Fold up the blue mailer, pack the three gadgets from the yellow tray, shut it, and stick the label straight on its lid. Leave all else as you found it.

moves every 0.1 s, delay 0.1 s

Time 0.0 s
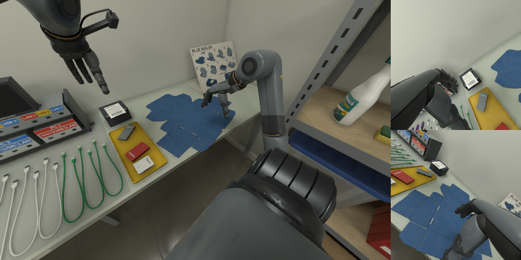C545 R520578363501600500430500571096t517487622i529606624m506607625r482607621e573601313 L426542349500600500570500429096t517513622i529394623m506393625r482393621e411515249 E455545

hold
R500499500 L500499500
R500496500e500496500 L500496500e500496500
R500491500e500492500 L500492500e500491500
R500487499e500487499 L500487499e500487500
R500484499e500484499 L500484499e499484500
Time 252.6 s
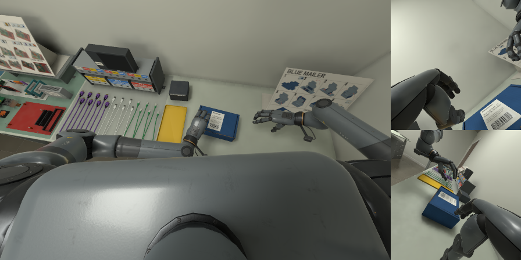C569 R593657321476597506412476542096t517489623i529603625m506604625r482604621e624568238 L512646325531565570473576441036t515480622i526427626m506428625r485430621e409597278 E497569

R506497500
R501500500500500500500 L499500500i500501500
Lt501499500
hold
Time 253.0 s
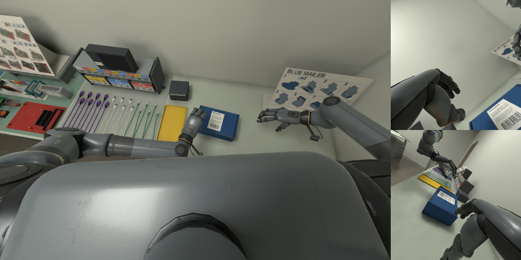C569 R596655320476597506412476542096t517489623i529604624m506604625r482604621e625566238 L508644325531565570474576441034t516479623i526428625m506429624r485429621e404594278 E497569

Lt501499500
L499501499
R499500500
hold
hold
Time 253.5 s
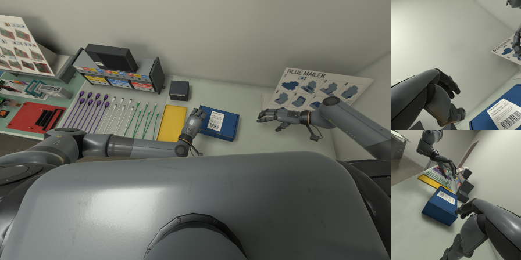C569 R596655321476597506413476542096t517489623i529604624m506604625r482604621e625566238 L508645325531565570474576441032t517478623i526429625m506429624r485429621e404594278 E497569

hold
hold
hold
hold
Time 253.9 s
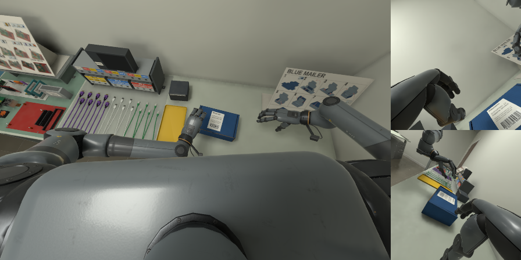C569 R596655321476597506412476542096t517489623i529604624m506604625r482604621e625566238 L508645325531565570474576441032t517478623i526429625m506429624r485429621e404594278 E497569

hold
hold
hold
hold
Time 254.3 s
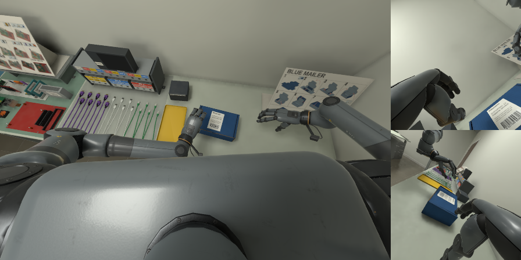C569 R596655321476597506412476542096t517489623i529604624m506604625r482604621e625566238 L508645325531565570474576441032t517478623i526429625m506429624r485429621e404594278 E497569

done
